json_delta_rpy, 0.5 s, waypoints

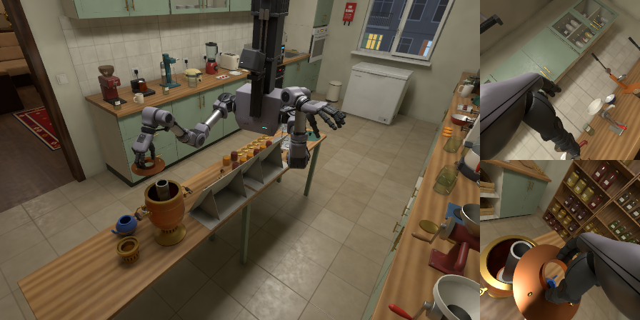R 692 -307 417, -1 0 -100, 100 8 -1, 60, tips 15 8 124, 24 83 125, 5 83 125, -12 43 56, -28 40 51. L 511 433 684, 27 67 -69, -50 -51 -70, 96, tips 15 12 123, 26 -105 124, 5 -106 125, -16 -106 122, -40 -102 103. Base. Camera 1438 481 1117, -77 -33 -55, -41 91 4

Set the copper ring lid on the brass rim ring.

{"right": {"position": {"x": 30.0, "y": 95.4, "z": -21.1}, "rotation": {"roll": 0.1, "pitch": -0.6, "yaw": 3.7}, "grip": 0.47, "thumb": {"thumb_x": 1.9, "thumb_y": 29.6, "thumb_z": -4.8}, "index": {"index_x": -0.9, "index_y": -16.5, "index_z": -2.0}, "middle": {"middle_x": 0.0, "middle_y": -14.4, "middle_z": -2.9}, "ring": {"ring_x": 0.1, "ring_y": 0.0, "ring_z": -0.1}, "little": {"little_x": 0.4, "little_y": -0.7, "little_z": 0.5}}, "left": {"position": {"x": 0.1, "y": 0.2, "z": -0.3}, "rotation": {"roll": -0.1, "pitch": 0.0, "yaw": 0.0}}, "base": {"forward": 0.1, "left": -0.1, "turn_left": 0.0}}
